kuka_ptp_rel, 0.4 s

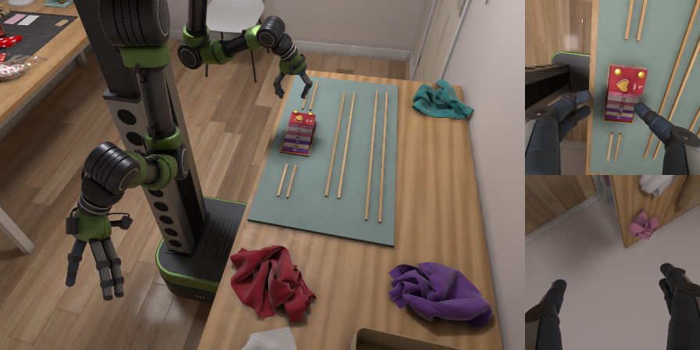R joints 78 5 135 -35 -111 -65, 119 -688 305, 16 -74 -65, 90 -16 41, 126, tips 0 -75 146, 12 74 147, -12 74 147. L joints -14 -22 143 -10 -81 -167, 353 170 168, 0 0 -100, 100 2 0, 60, tips 0 39 145, 12 -38 147, -12 -38 146. Torso joints 729. Base. Camera 547 -933 985, -19 64 -74, 97 24 -4

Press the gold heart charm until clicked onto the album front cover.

L: PTP_REL {A1 -0.01, A2 0.02, A3 0.04, A4 0.00, A5 -0.06, A6 0.00}
L: GRIP(60.1)
